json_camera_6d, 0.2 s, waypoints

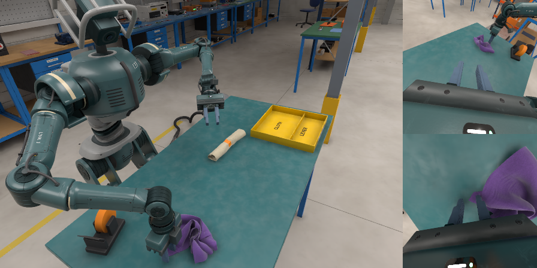R -95 345 731, 5 85 52, 41 -49 77, 28. L 43 -49 988, 6 86 -50, -100 7 0, 30. Base. Camera 693, -5 -85 -53
{"right": {"position": [-0.095, 0.345, 0.731], "rotation": [-0.910, -0.176, 0.375, 0.411, -0.494, 0.766], "gripper": 0.028}, "left": {"position": [0.043, -0.049, 0.988], "rotation": [-0.031, -0.501, -0.865, -0.998, 0.070, -0.005], "gripper": 0.030}, "base": [0.000, 0.000, 0.000]}

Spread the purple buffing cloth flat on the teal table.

{"right": {"position": [-0.093, 0.348, 0.733], "rotation": [-0.914, -0.171, 0.369, 0.404, -0.496, 0.769], "gripper": 0.028}, "left": {"position": [0.043, -0.049, 0.988], "rotation": [-0.032, -0.501, -0.865, -0.998, 0.070, -0.004], "gripper": 0.030}, "base": [-0.001, 0.000, 0.000]}
